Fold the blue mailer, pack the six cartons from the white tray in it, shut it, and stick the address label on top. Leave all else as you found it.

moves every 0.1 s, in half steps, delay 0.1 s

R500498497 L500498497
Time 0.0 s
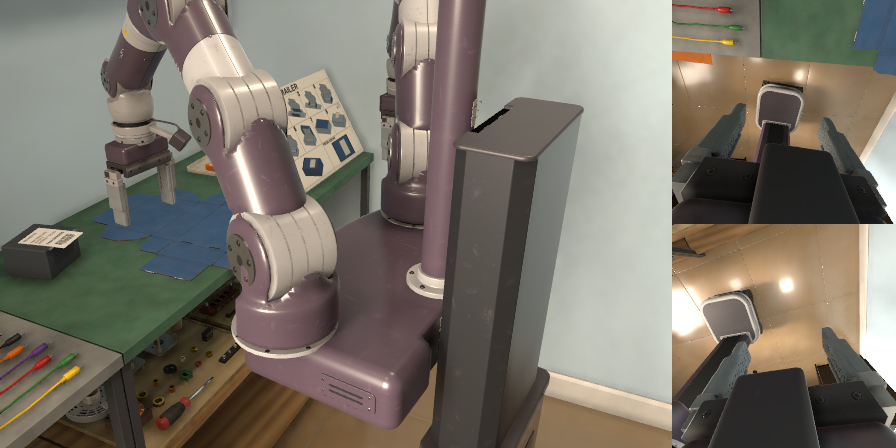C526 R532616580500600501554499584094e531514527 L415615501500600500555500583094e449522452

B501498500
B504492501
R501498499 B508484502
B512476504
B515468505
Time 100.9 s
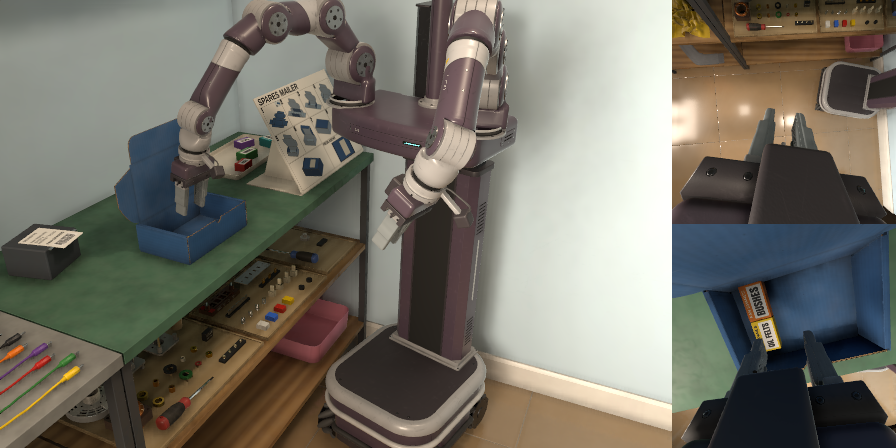C526 R409656595482598510554501584049e459553623 L517631504462587531566502575024e558542540

R550480623500528497500
R550484623501528496500
R551484626501528496500
R545484626500528497500
R535484629500528497500
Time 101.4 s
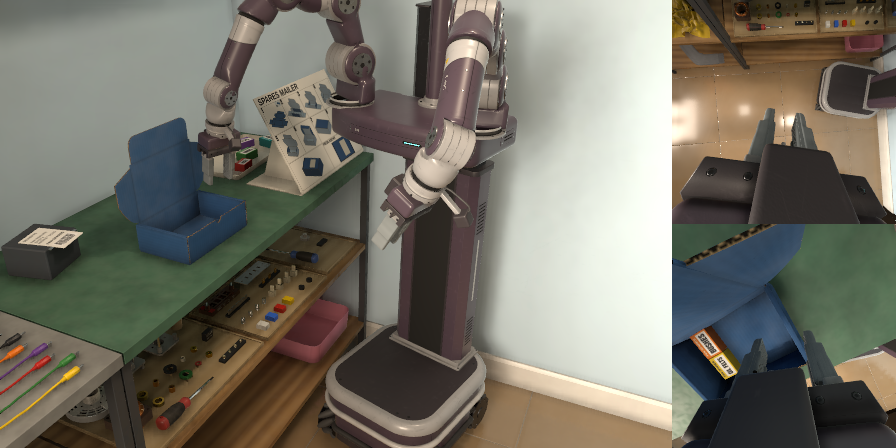C526 R422650626486598513573501569049e465538640 L516631504462587531566502575024e558542540

R524486631500530497503
R507490630500534497500
R489494632500538497504
R471500628500540497500
R462504627500542497500
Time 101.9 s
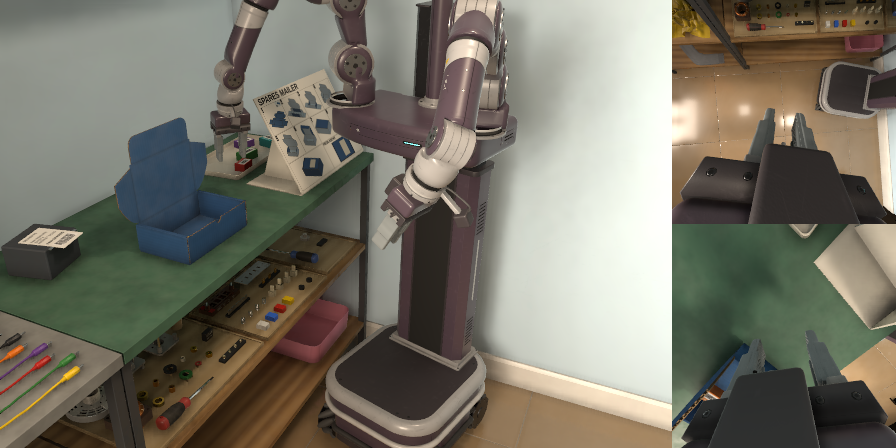C526 R425647662493599513591501542054e466532658 L516631504462587531566502575024e558542540

R465510626500544497500
R473512630500544500503
R484516631500546500500
R499520632500546500500
R510522630499546502500
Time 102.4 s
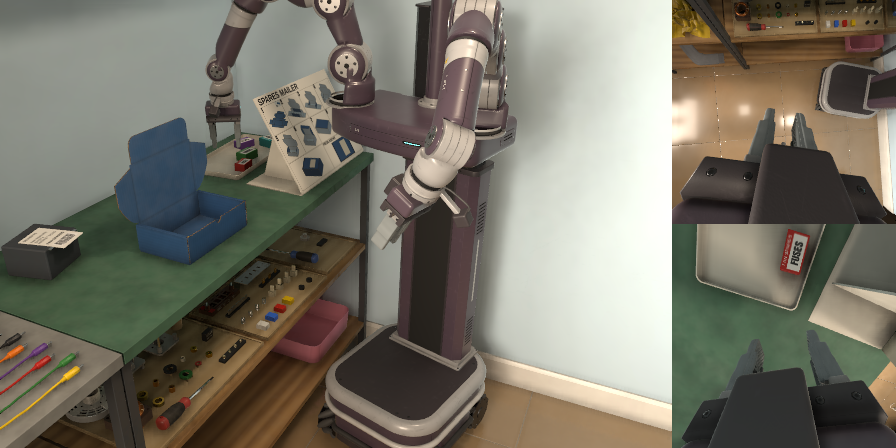C526 R418651695500599512600499504057e458537677 L516631504462587531566502575024e558542540

R515524629499546502500
R518524629500550500500
R520524630502550501500
R524526628502546501500
R528526619502536501500
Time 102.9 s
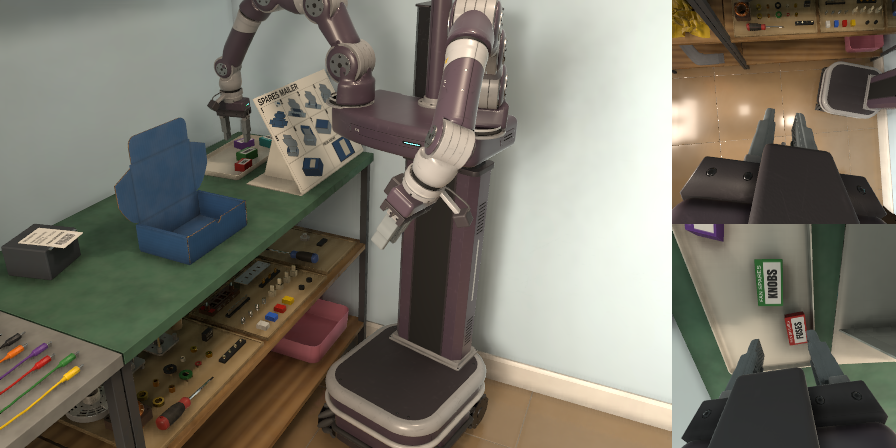C526 R421657725504600509594499465057e457546697 L516631504462587531566502575024e558542540

R520516577503522500500
R509504532
hold
R503498500502500501500
hold
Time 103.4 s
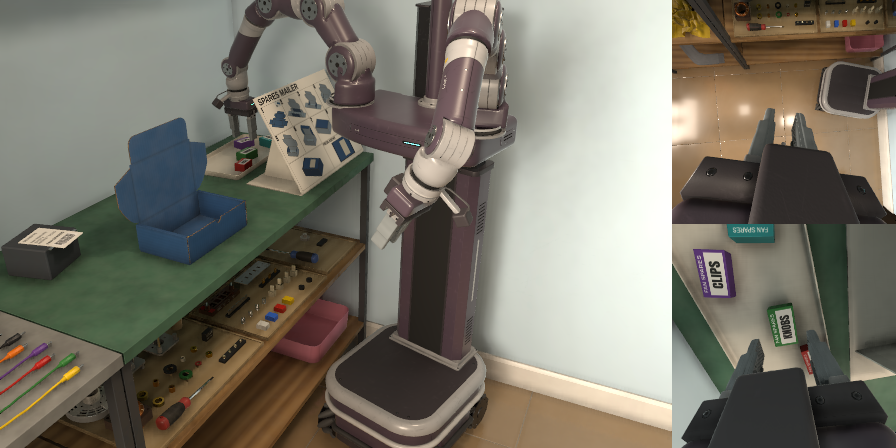C526 R425661741506599509586499450057e458552707 L516631504462587531566502575024e558542540

hold
hold
hold
R502530501
R500562503500502500500
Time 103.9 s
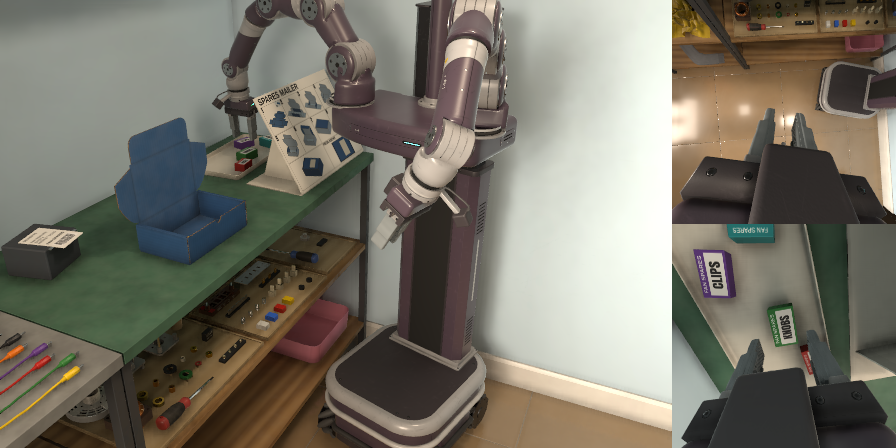C526 R425661742505599509586500450057e458552707 L516631504462587531566502575024e558542540

R500572503
R499560502
R500536500
R503516500
R503504500
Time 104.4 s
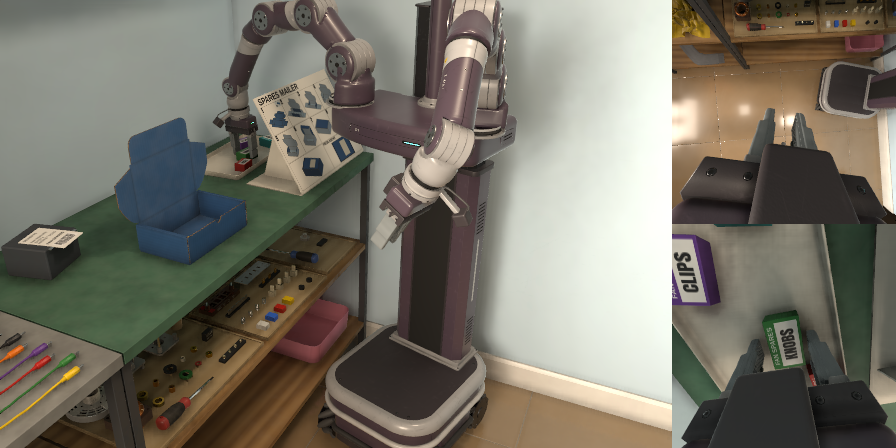C526 R425676742506599508586499449057e455564710 L516631504462587531566502575024e558542540

hold
hold
R502498501500500500471
hold
hold
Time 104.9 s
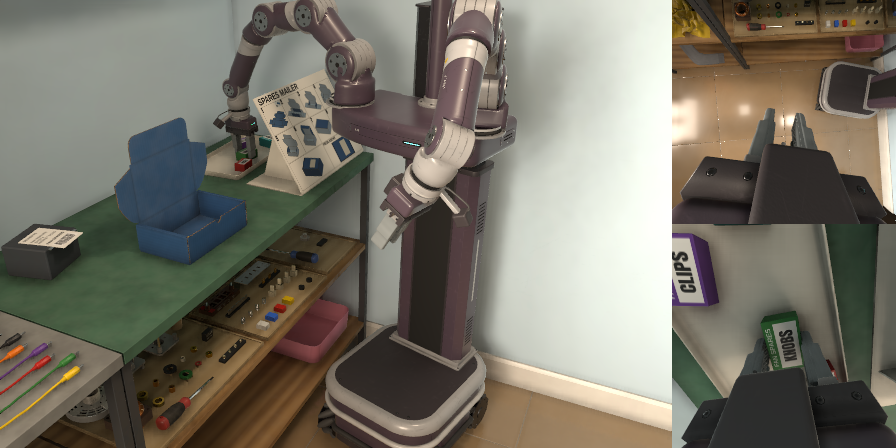C526 R425676742506599509586499449039e455565710 L516631504462587531566502575024e558542540

R503498500
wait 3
R499450482500492500500
R497408458500482500500
R492406421500468500500
R489436392498458499500
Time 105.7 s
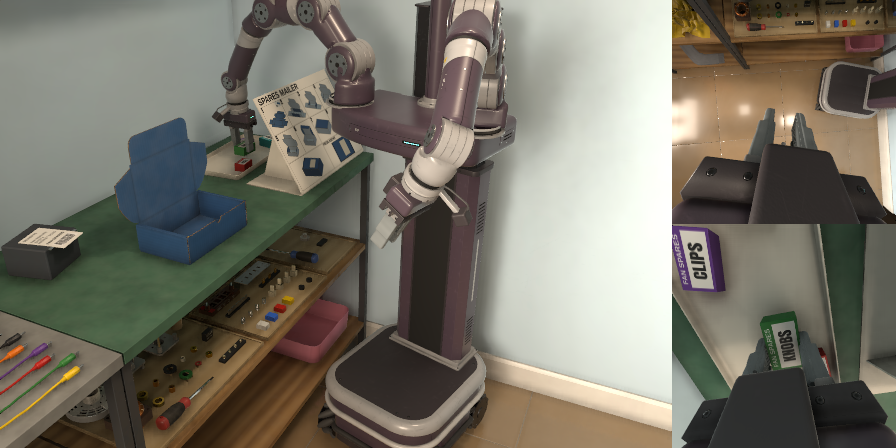C526 R424670740505599509588500452038e456556706 L516631505462587531566502575024e558542540

R481456378498454499500
R479464374497456500500
R482466371497456500500
R487466370497458500500
R496468369498458499500
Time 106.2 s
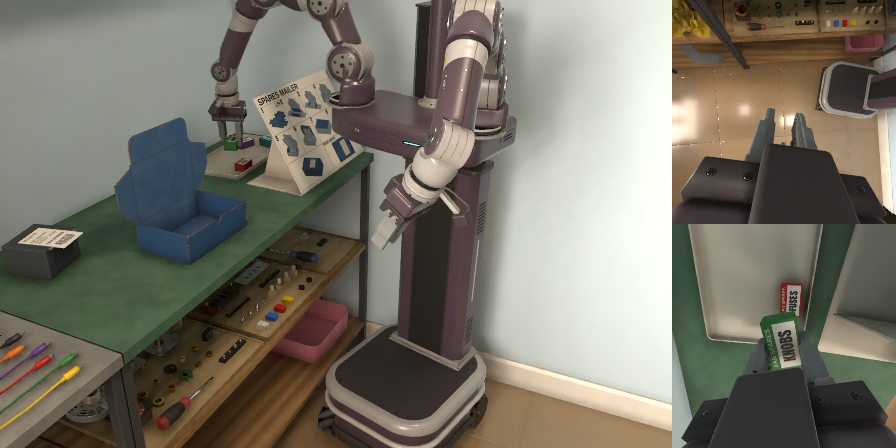C526 R419655707500599511600501491038e457542686 L516631504462587531566502575024e558542540

R507470370497456498500
R522474371497454498500
R532478371497454500500
R539484372497454500500
R539490372497452498500
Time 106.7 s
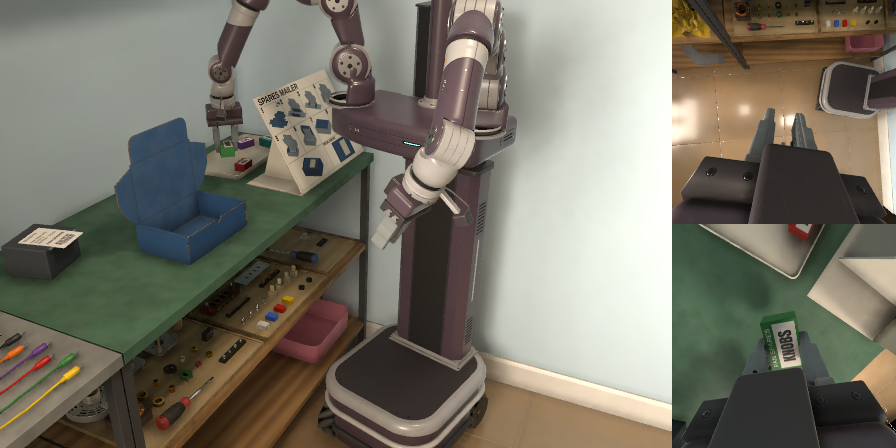C526 R421648674496599511595500530038e462533667 L516631504462587531566502575024e558542540

R527496370497452498500
R510502370497454498500
R487508370497456500500
R468514373497458500500
R451514378496462499500
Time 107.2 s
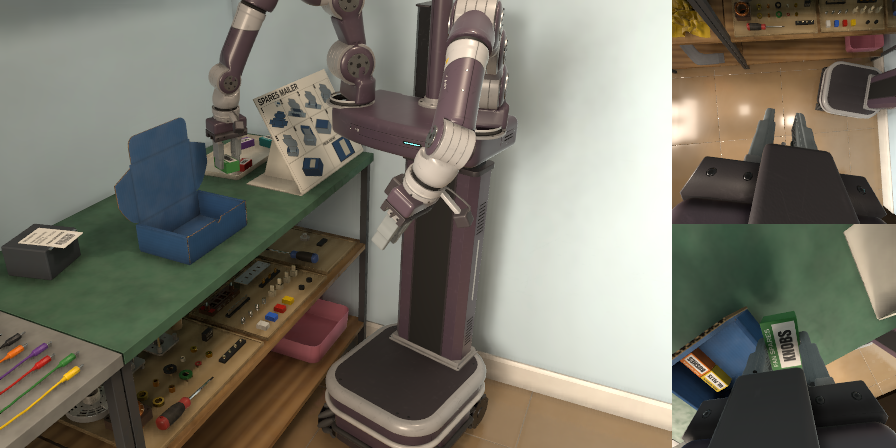C526 R425647640493599509575499566038e465533649 L516631504462587531566502575024e558542540

R439516384496464499500
R429524392497468500500
R426540405499472502500
R438570436499480502500
R456594465498486503500
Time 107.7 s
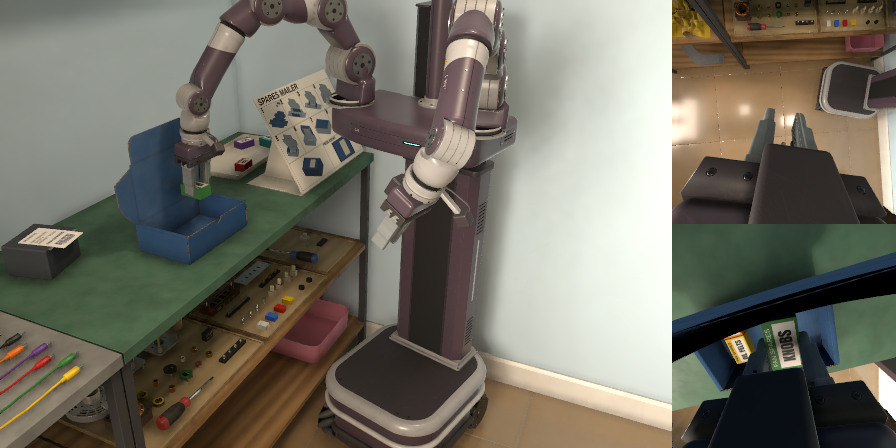C526 R409654611492599506553499585038e455547633 L516631504462587531566502575024e558542540

R477594488
R491578498
R498548503
R496522505
R495506504
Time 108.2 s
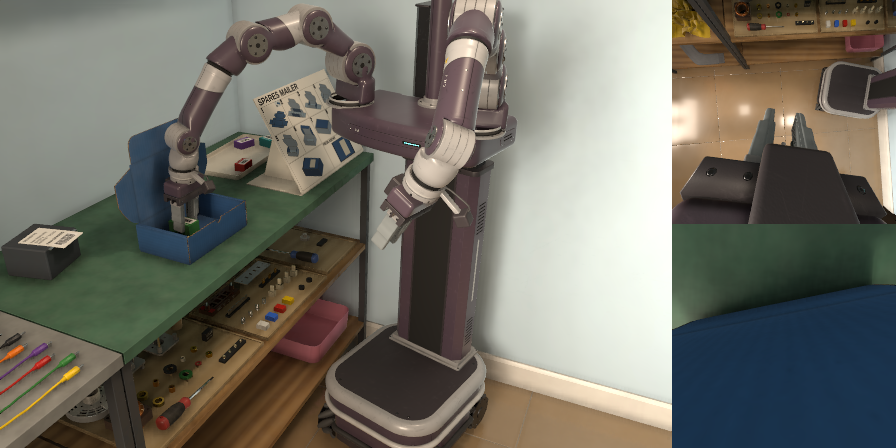C526 R403674606491599505547499588038e448566628 L516631504462587531566502575024e558542540

R496504505500500500515
R498502503500500500511
hold
hold
R503488502
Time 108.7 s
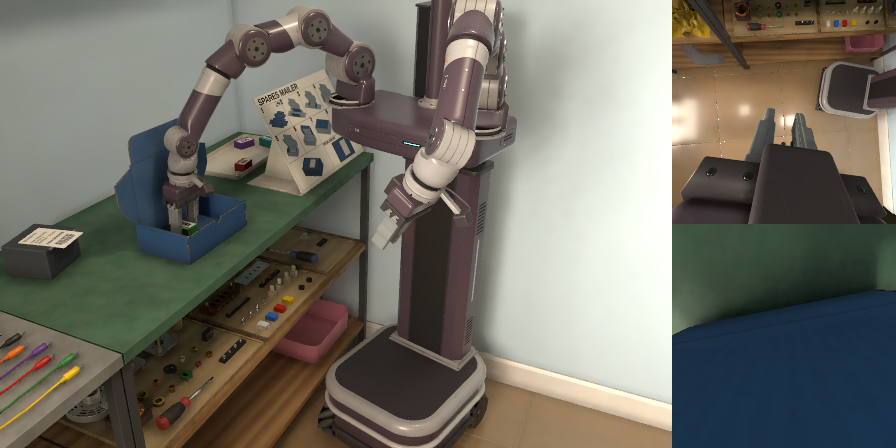C526 R401676607491599505547500588049e447567629 L516631504462587531566502575024e558542540

R508444503
R517398508500502500500
R539388532500506500500
R562406564500512497500
R574436591500516497500
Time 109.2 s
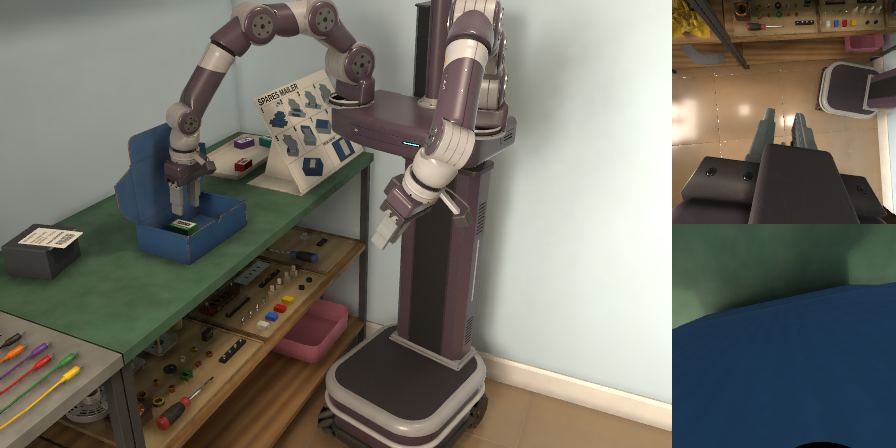C526 R403662608490599505548501588049e452552632 L516631504462587531566502575024e558542540

R575460606501522498500
R573474615502528497500
R567476620502532497500
R551480628501538498500
R530486633501546498503
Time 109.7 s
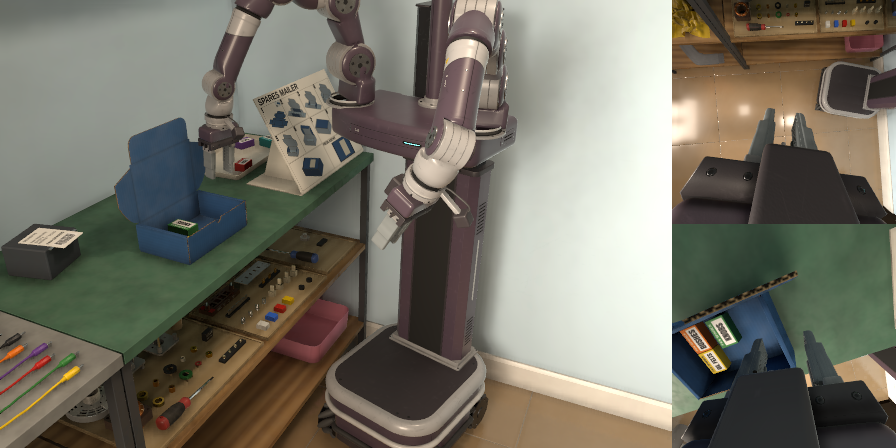C526 R422649633491599506563501577049e464534648 L516631504462587531566502575024e558542540

R501496636502552497500
R475504634502556497500
R461512631504558498500
R461518631503560500500
R473526632503560500500
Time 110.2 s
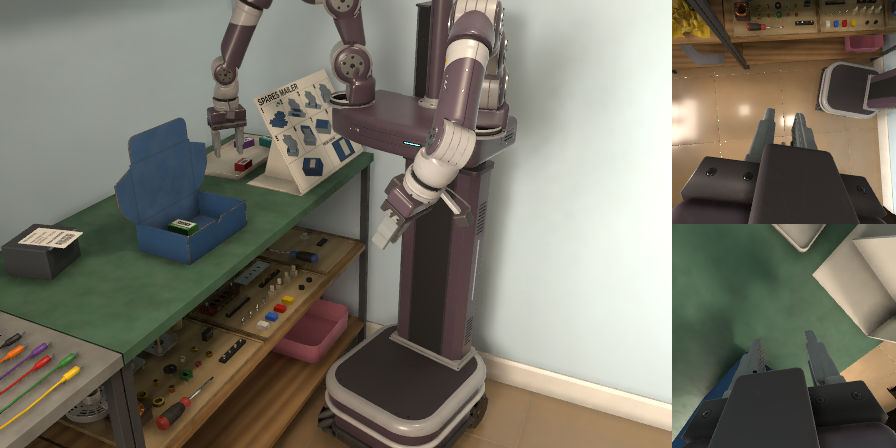C526 R422648670496600508592500538052e462533665 L516631504462587531566502575024e558542540

R489530634503562500500
R506530632503562500500
R517530630504560501500
R531534628504554501500
R538534616502544501500
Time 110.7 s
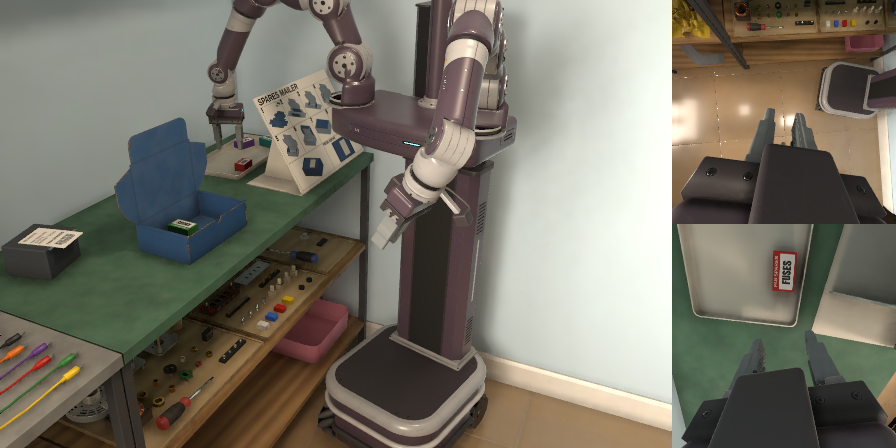C526 R420656703502600509599499485052e456542685 L516631504462587531566502575024e558542540

R529522574502526501500
R513506530503510500500
hold
hold
R502532501
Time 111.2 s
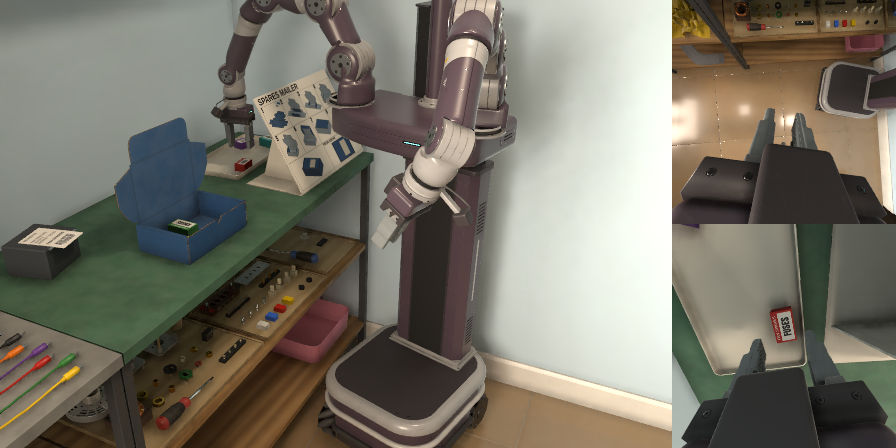C526 R425661719504600509594499465052e457546695 L516631504462587531566502575024e558542540

R502562504
R503568502
R502552501
R499530502
R496510502500500503486
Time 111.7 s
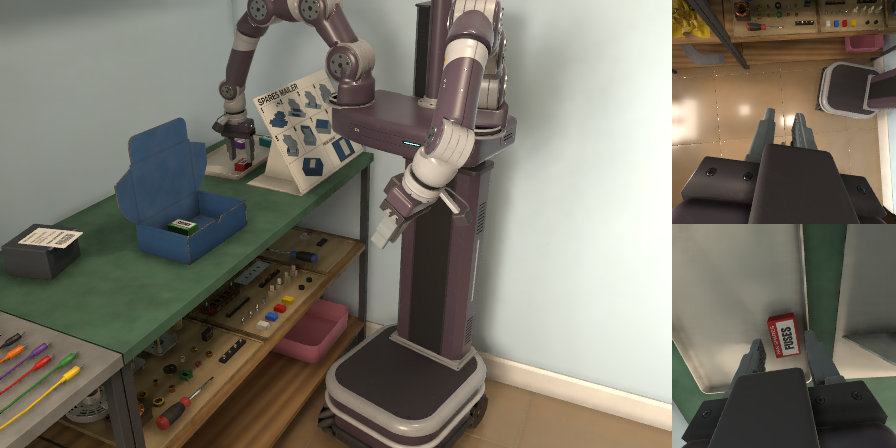C526 R425673720505599509594499465052e453556697 L516631504462587531566502575024e558542540

R499500502
R502500501
R502506501
R502510501
hold
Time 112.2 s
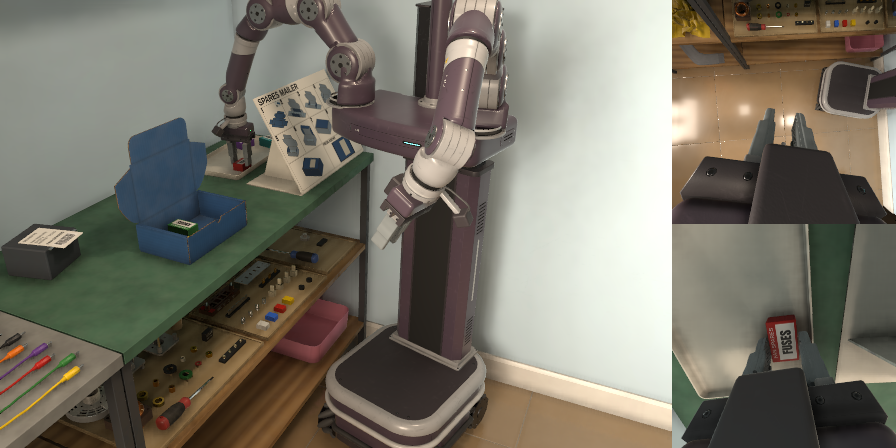C526 R424675720504599509594500465038e452558697 L516631504462587531566502575024e558542540

hold
hold
R503498500500500500485
hold
hold
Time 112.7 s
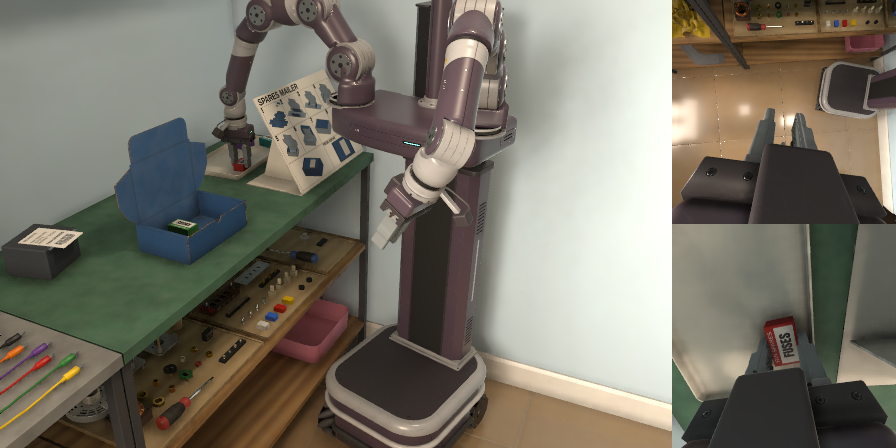C526 R424676720504599509594500465034e452559698 L516631504462587531566502575024e558542540

hold
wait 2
R498452486500494500500
R492410467500486500500
R486406432500472500500
R482432401498460499500
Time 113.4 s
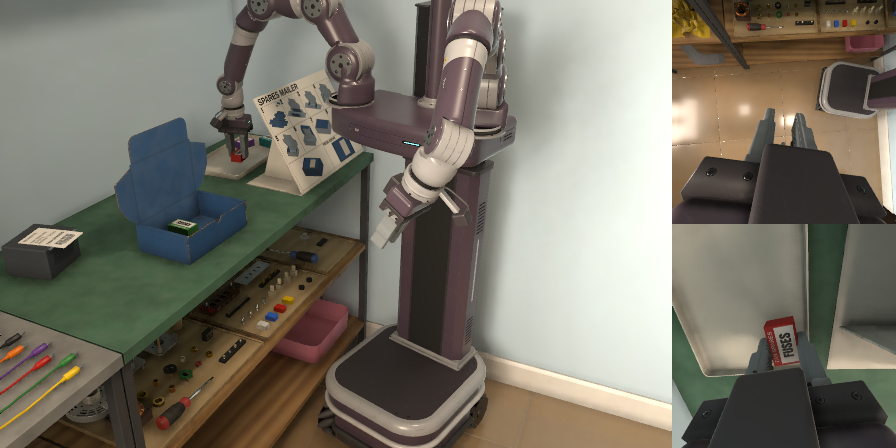C526 R423667717503599510595501469034e454551694 L516631504462587531566502575024e558542540

R481450386498456499500
R483458380498456499500
R493462380498454499500
R504464378497454500500
R520466377497454500500
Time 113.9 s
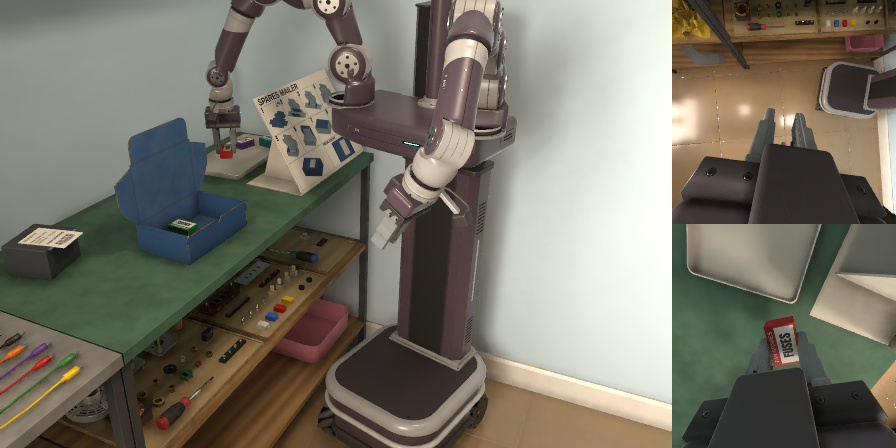C526 R418653685499599512599500511034e457539675 L516631504462587531566502575024e558542540

R531472378497454498500
R539480379497452498500
R537488378497454498500
R525496376498456499500
R511502376497458500500
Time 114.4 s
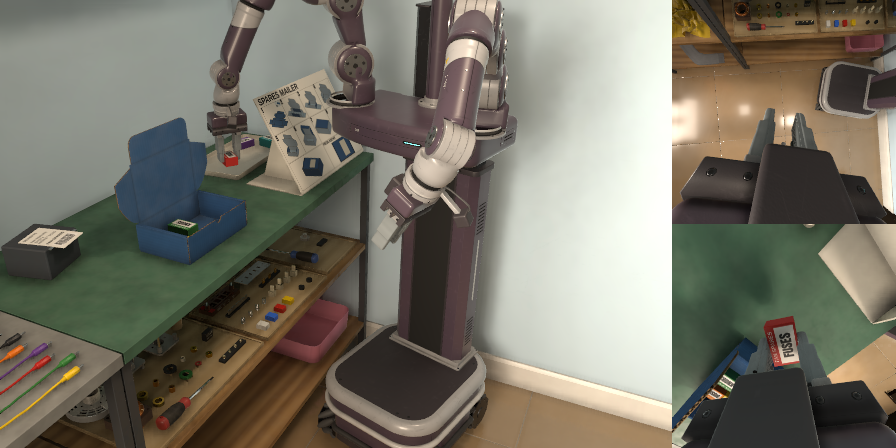C526 R425647653495599510587500550034e464532658 L516631504462587531566502575024e558542540

R495508374496462499500
R482510374496464499500
R475512374498464499500
R471514376497464500500
R470526380497464500500
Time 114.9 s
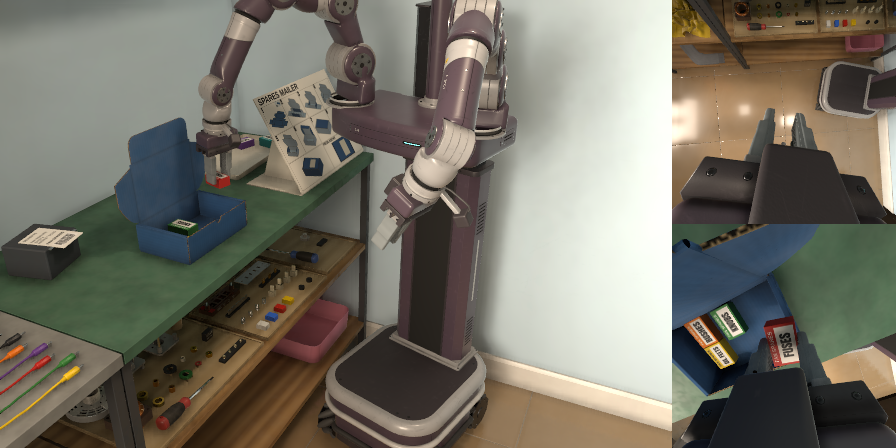C526 R422650620492599508566499575034e463537640 L516631504462587531566502575024e558542540

R471542393497466500500
R480570420497474500500
R490590453496484502500
R497592480
R498576496
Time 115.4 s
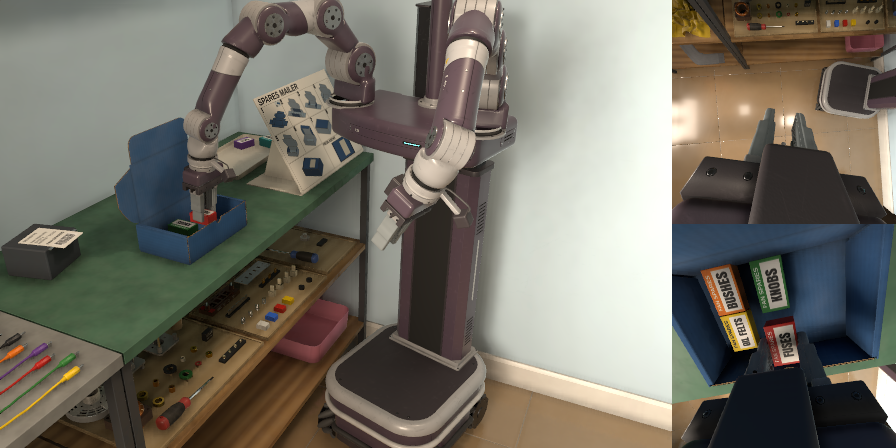C526 R416664600492599506548499588034e457554625 L516631504462587531566502575024e558542540

R498548503
R496522505
R496506505
R498504506500500500514
R499502504500500500511
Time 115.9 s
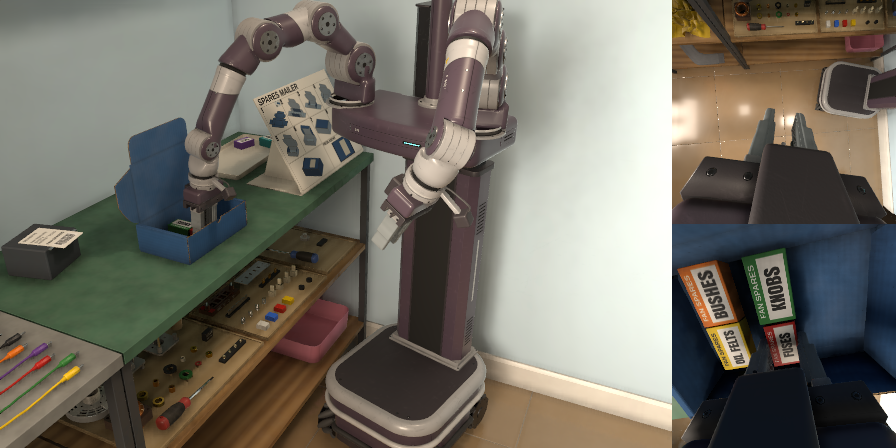C526 R415675600491599504547501588034e454563623 L516631504462587531566502575024e558542540

hold
hold
R502490501
R502446504
R506400515500504500500
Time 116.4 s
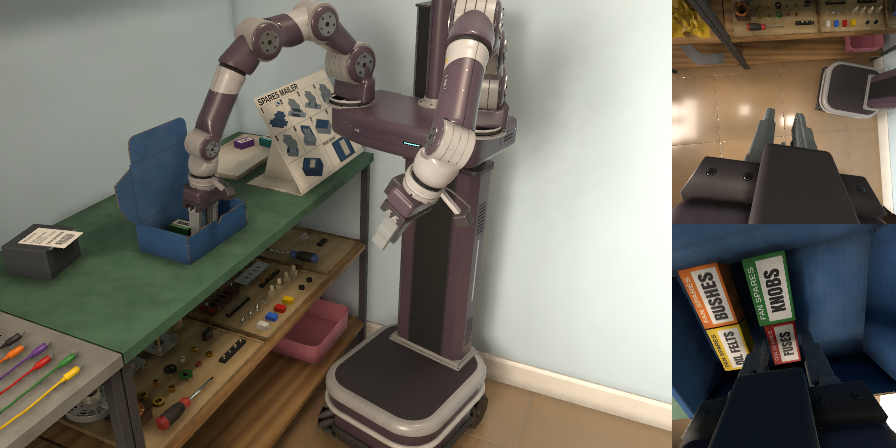C526 R415675600491599505547500588045e454563624 L516631504462587531566502575024e558542540

R518392546500512500500
R531412578501522498500
R536440605501528498500
R540462620501530498500
R537476628501530498500
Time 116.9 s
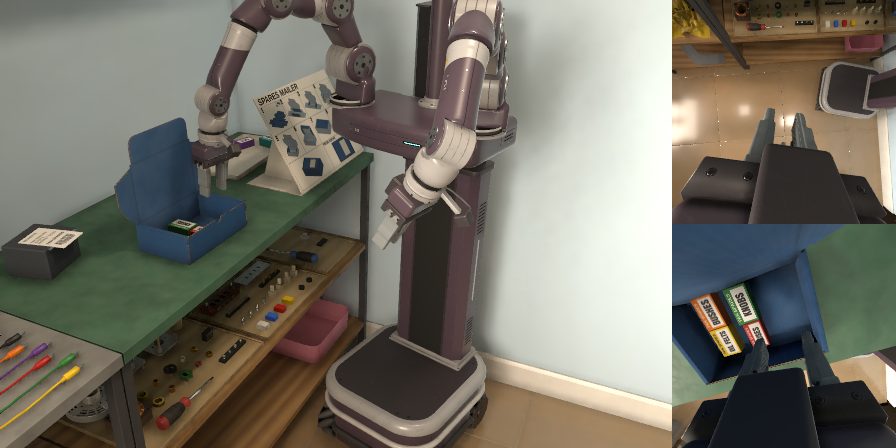C526 R421653617491599505561501580045e461542635 L517631504462587531566502575024e558542540

R533480630501532498500
R523480632501532498500
R511482631503532500504
R496486632503536500500
R483492632503538500500
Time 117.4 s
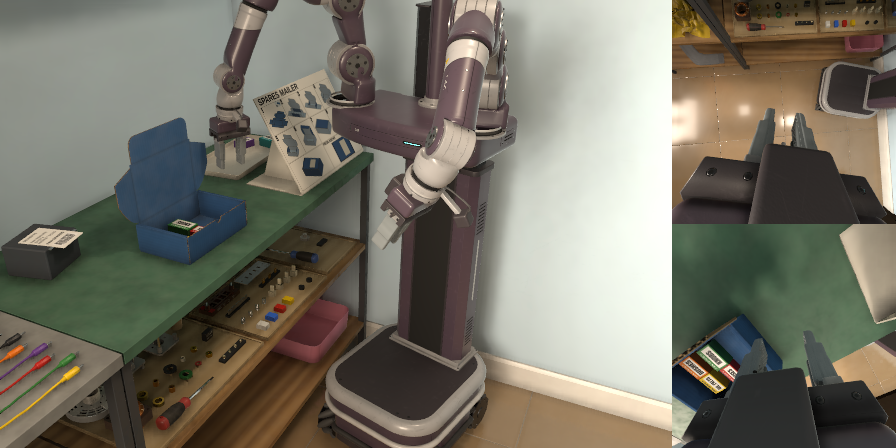C526 R427648650493600507580501560049e466532654 L516631504462587531566502575024e558542540

R471498631503540500500
R463502630503542500504
R461506631503544500500
R464510631503544500500
R471512631503544500500
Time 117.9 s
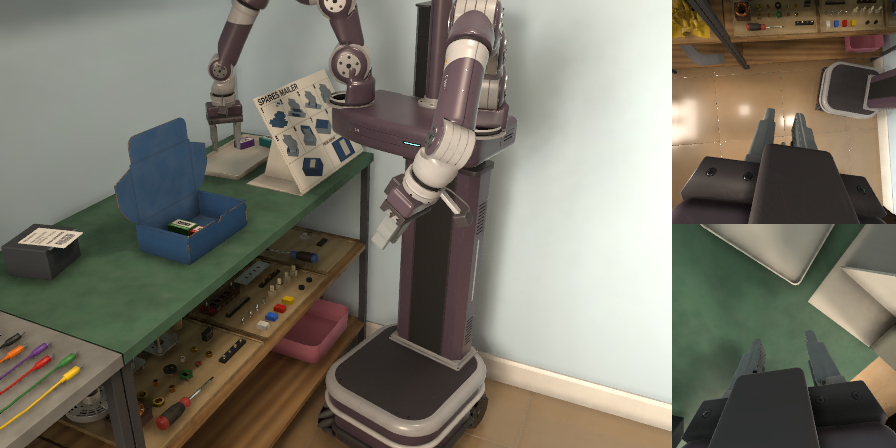C526 R419649684497600509596500526053e461534671 L516631504462587531566502575024e558542540

R479512632503544500504
R490514633503542500500
R499514634503542502500
R505516636503544502500
R509516634503544500500
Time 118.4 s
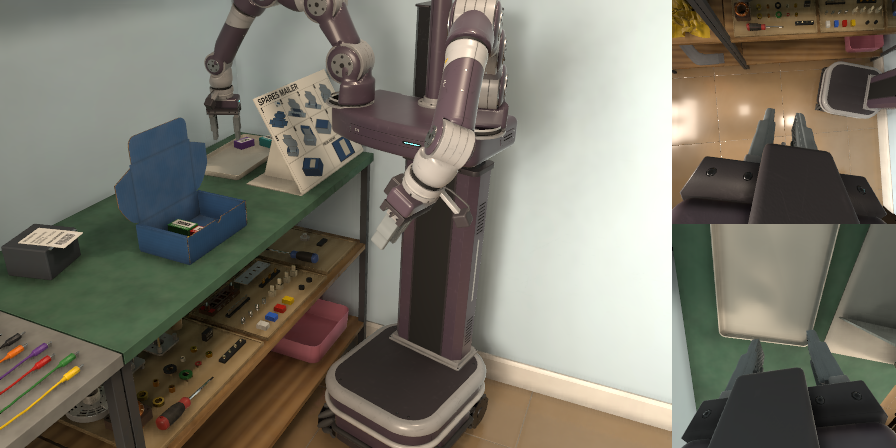C526 R415652714501600509600500492057e456542690 L516631504462587531566502575024e558542540

R510516633503546500500
R510516633504548501500
R509516634504548501500
R507516633503548500500
R510520630502542501500
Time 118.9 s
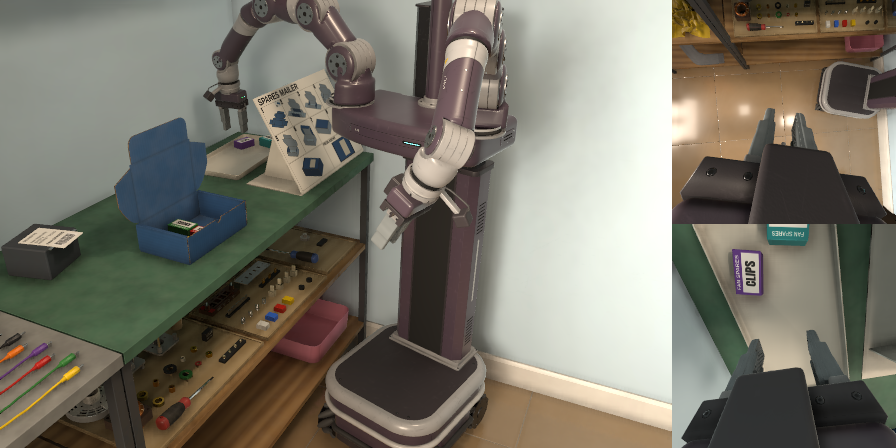C526 R417657752506600508586499449057e455555710 L516631504462587531566502575024e558542540

R510522623502534501500e504582568 Le500500500
R509516582503520502500e501556546
R505506534504508501500e501522516
Re500502503
hold
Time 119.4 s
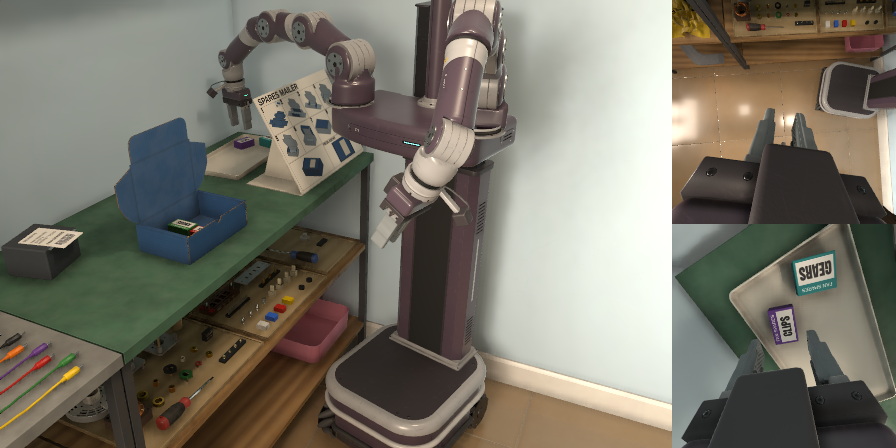C526 R419661772507599507573499432057e456571723 L516631505462587531566502575024e558542540

R502502501
R504528505
R504556508500502500500
R504568505
R502562501
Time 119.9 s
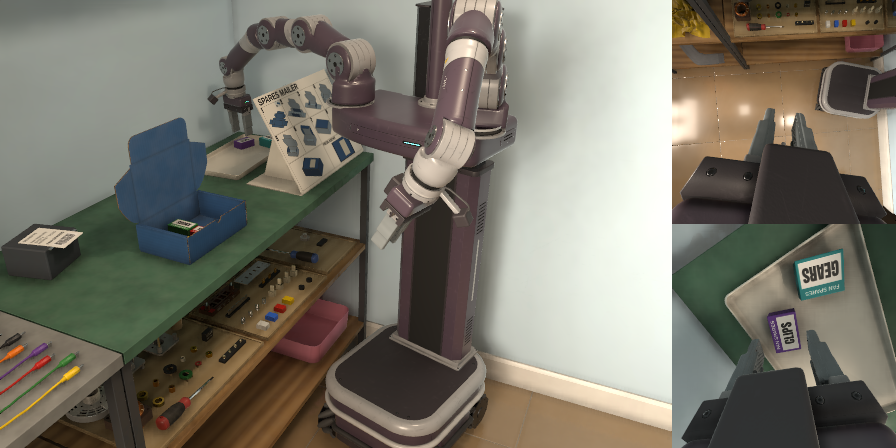C526 R419669773508599507573499431057e456576724 L516631504462587531566502575024e558542540

R503540500
R503518500
R502504501
hold
hold
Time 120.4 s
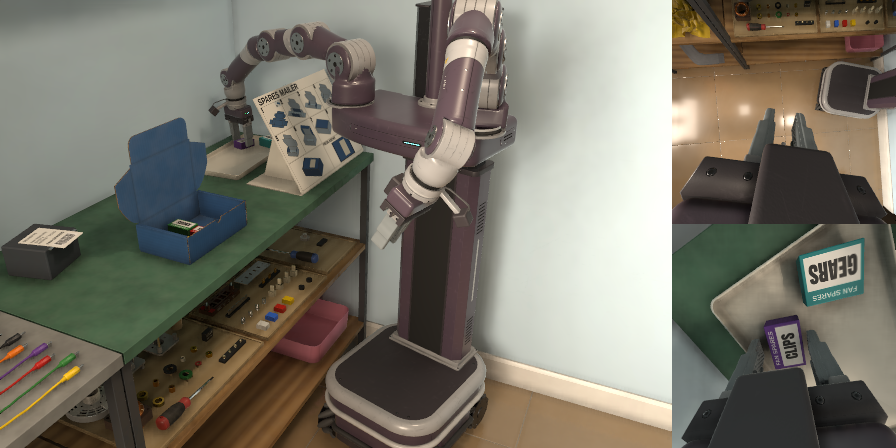C526 R419676773508599508573500431057e455585724 L516631504462587531566502575024e558542540

R501498498499500502471
hold
R503498500500500500500
hold
hold
hold
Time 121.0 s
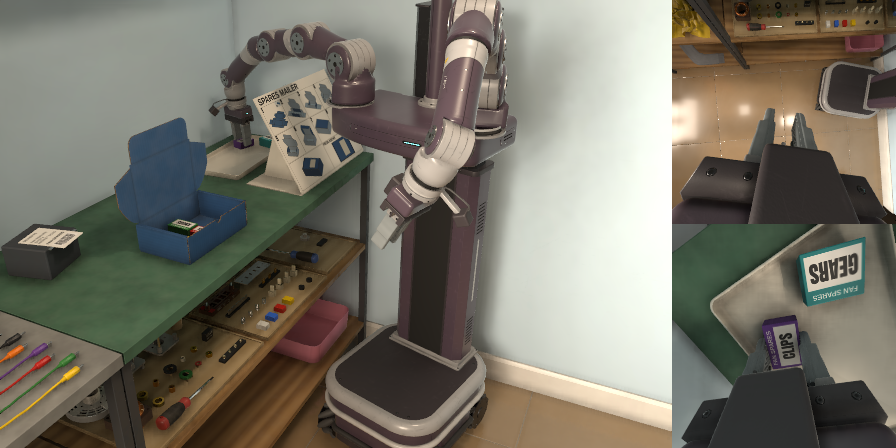C526 R419676773507599507573500432039e455585724 L516631504462587531566502575024e558542540

R501452478500490500500
R499410452500480500500
R495404416500468500500
R495434386498458499500
R492456374498454499500
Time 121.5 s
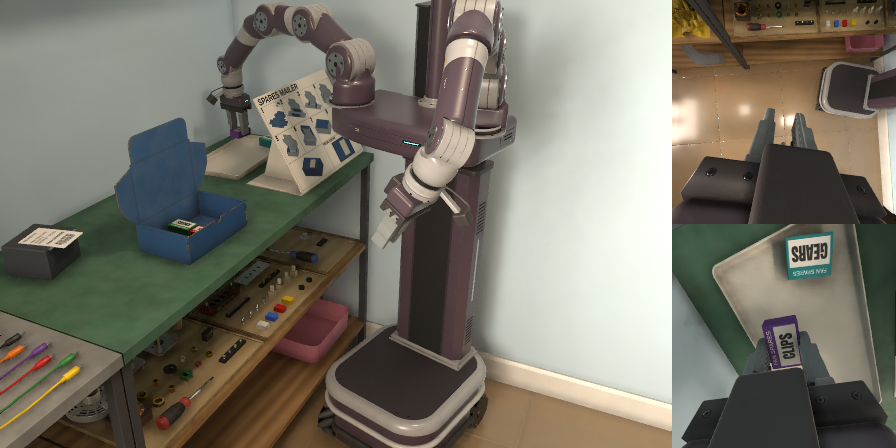C526 R418662761505599509584501445039e455566719 L516631504462587531566502575024e558542540

R490466370498456499500
R490472367497458500500
R490472367497460500500
R493472367498462499500
R497474365498462499500
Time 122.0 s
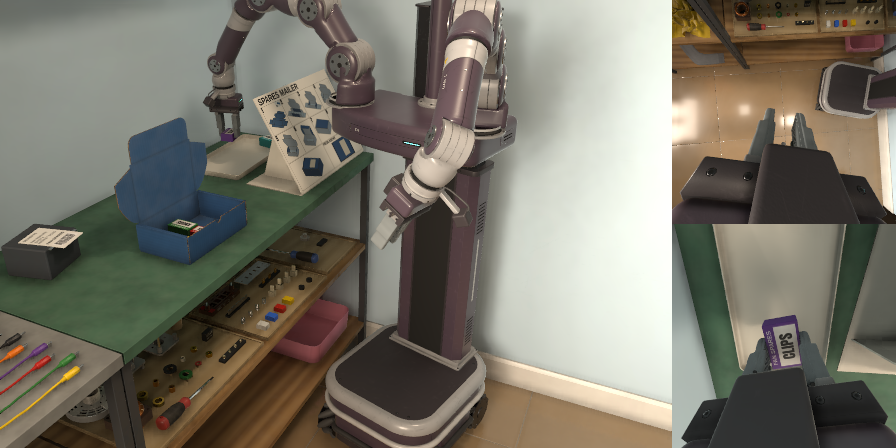C526 R415654727502599511598501480039e454547700 L516631504462587531566502575024e558542540

R503476367496462499500
R508476366496462499500
R519476369497460500500
R530478370498458499500
R542482371498456499500
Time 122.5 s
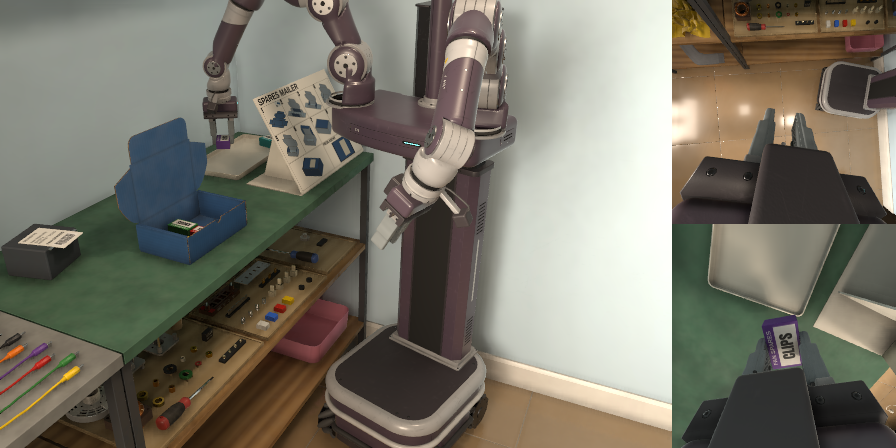C526 R415649696498599511599500511039e456536679 L516631504462587531566502575024e558542540

R545486374498454499500
R548490373497452500500
R543494372496452499500
R529502369497452498500
R510510370497452498500
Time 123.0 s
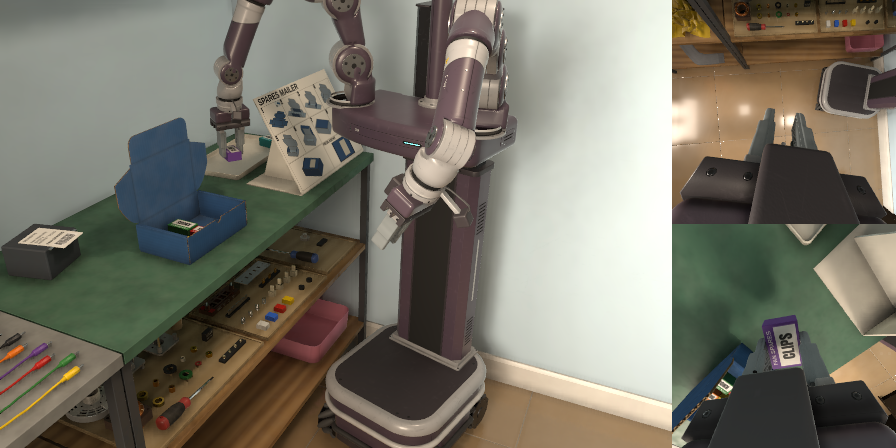C526 R426646659494599510584500554039e464529661 L516631504462587531566502575024e558542540

R485516371498454499500
R463520377497456500500
R443530387496458499500
R433544402496460499500
R438572436497470500500
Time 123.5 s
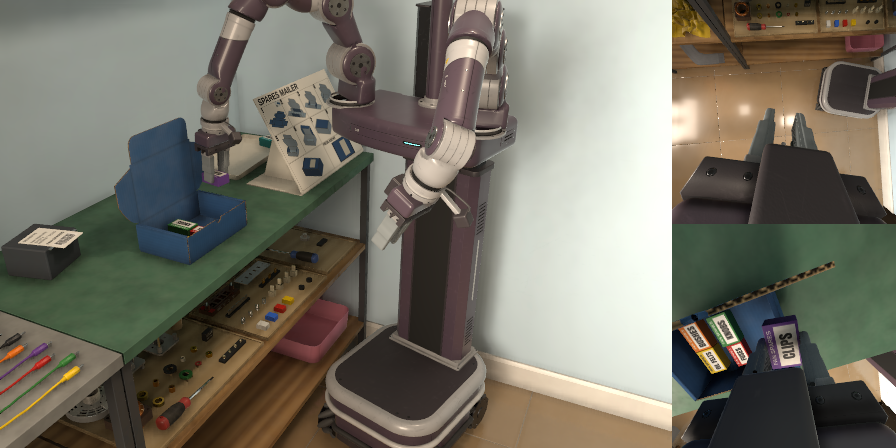C526 R418652627493599507557499582039e459536643 L516631504462587531566502575024e558542540

R452596467498482503500
R473596490
R490580497
R498548503
R498520503
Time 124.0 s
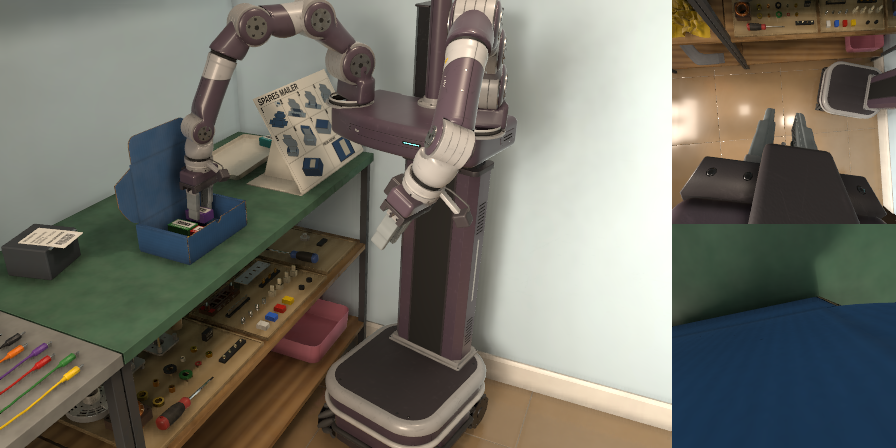C526 R409674621492600505548499588039e448556635 L516631504462587531566502575024e558542540

R495506504
R496504505500498500514
R498502503500500500511
hold
hold
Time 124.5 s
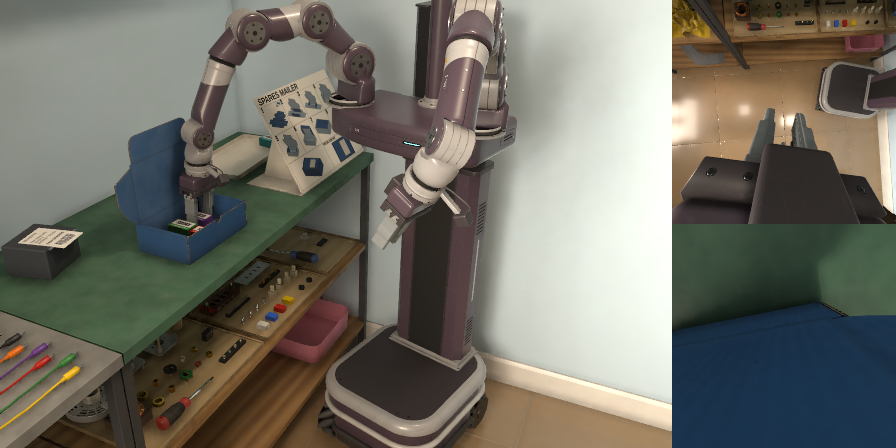C526 R408676621491599505548500588050e447560635 L516631504462587531566502575024e558542540

R502490501
R506446499
R513398502500498500500
R528374513
R543380530500496500500
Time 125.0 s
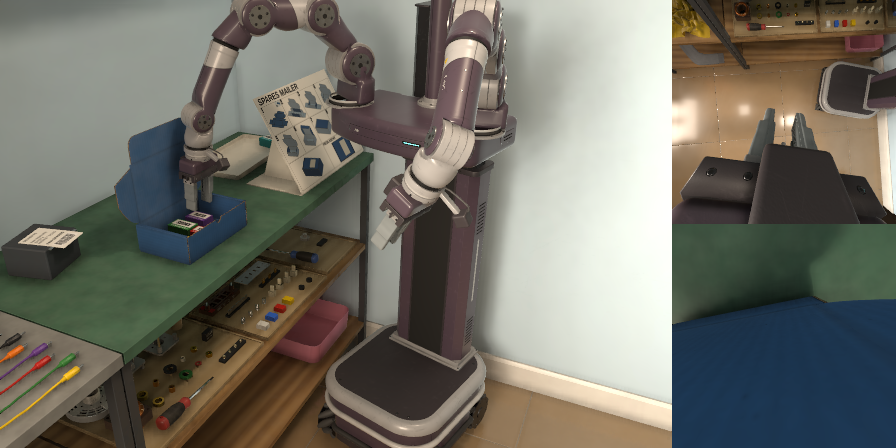C526 R410662621490599505547501588050e450551637 L516631504462587531566502575024e558542540

R553402560501498498500
R556426585500504497500
R552456607500512497500
R547480620501518498503
R528496629502524497500
